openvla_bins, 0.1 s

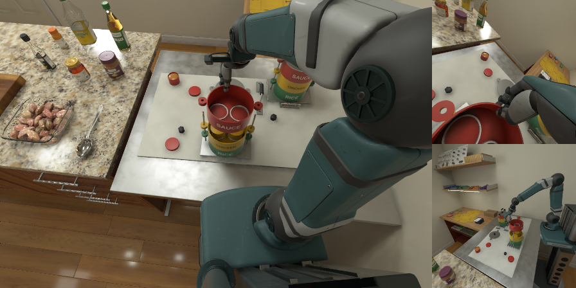R 32 -186 665, -6 67 74, -10 -74 66, 0, tips 15 41 123, 24 51 124, 5 53 124. Base. Head -4 62. Camera 764, 0 -47 -88

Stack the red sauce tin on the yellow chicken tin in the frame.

127 131 134 127 130 129 0 128 128 128 128 128 128 128 128 128 128 128 128 128 128
